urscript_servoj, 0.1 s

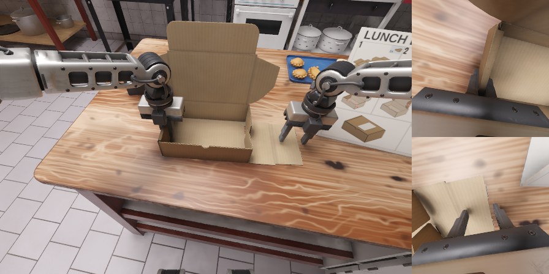R joints 93 48 -119 91 -86 60 -134, 467 -260 22, 1 7 -100, -9 -99 -7, 56. L joints 84 25 -105 81 -93 72 -129, 490 114 25, 0 0 -100, -10 -100 0, 9. Torso joints 416. Base. Head 0 52. Camera 115 0 472, 62 0 -78, 0 -100 0
servoj([1.6176, 0.8431, -2.0734, 1.5940, -1.4924, 1.0504, -2.3369]) # right
rq_move(126) # right
servoj([1.4648, 0.4436, -1.8325, 1.4152, -1.6172, 1.2537, -2.2465]) # left
rq_move(234) # left
set_torso([0.416])
set_base([0.000, 0.000, 0.0000])
set_head([-0.0003, 0.9005])

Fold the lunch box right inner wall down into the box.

servoj([1.6140, 0.8440, -2.0749, 1.5958, -1.4964, 1.0461, -2.3341]) # right
servoj([1.4650, 0.4418, -1.8333, 1.4139, -1.6179, 1.2550, -2.2467]) # left
rq_move(254) # left
set_head([-0.0007, 0.8985])
